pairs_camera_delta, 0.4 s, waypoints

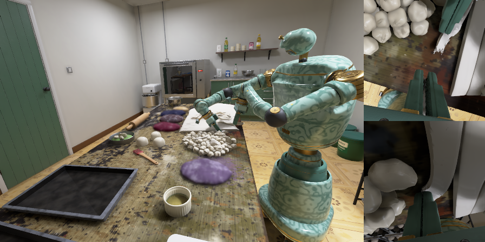R 246 66 1127, 62 77 16, 15 -32 94, 0. L 329 9 1071, -20 92 33, 14 -30 94, 6. Base. Camera 445, -6 -95 -31

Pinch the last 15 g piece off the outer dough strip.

R: position x=+0 y=-2 z=+1 rotation rx=+0.1 ry=-0.2 rz=+0.6 grip=+18 | L: position x=+5 y=+35 z=+43 rotation rx=+0.4 ry=+0.1 rz=+0.2 grip=-1 | base forward=+0 left=+0 turn_left=+0.0
